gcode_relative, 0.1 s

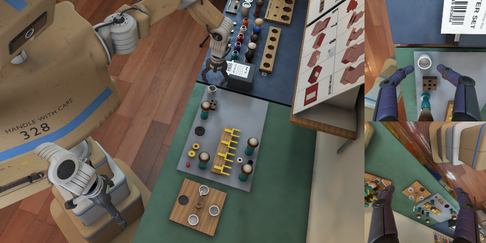R 325 1 273, 6 21 -98, -97 25 0, 126, tips 0 -74 146, 0 74 147. L 90 672 71, 1 0 -100, 83 55 1, 49, tips 0 33 146, 0 -33 147. Base. Camera 661 -63 1151, -39 38 -84, 66 75 2

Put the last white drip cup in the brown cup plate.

T2 G91 G1 X0.4 Y-0.7 Z-7.4 A0.0 B0.0 C0.0 S49.9
